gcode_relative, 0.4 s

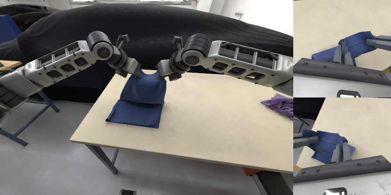R 538 -18 410, 57 36 -74, 47 -88 -7, 8. L 542 90 410, 54 -40 -74, -53 -85 7, 7. Base. Head 6 43. Camera 122 8 659, 73 7 -68, 10 -100 0

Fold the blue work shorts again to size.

T1 G91 G1 X-1.0 Y0.2 Z0.6 A0.0 B0.0 C0.0 S6.3
T2 G91 G1 X0.0 Y0.0 Z0.0 A0.0 B0.0 C0.0 S5.8
